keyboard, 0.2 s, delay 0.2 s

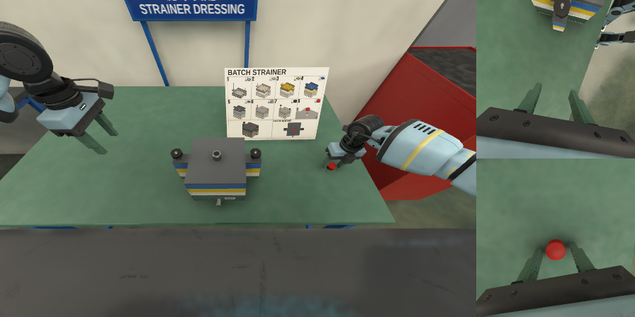R 391 553 361, 0 100 0, 100 0 1, 54. L -350 315 284, 0 100 1, -1 1 -100, 54. Base. Head 0 54. Camera 569, 0 81 58, 100 0 0

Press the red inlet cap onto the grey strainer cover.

R> x30
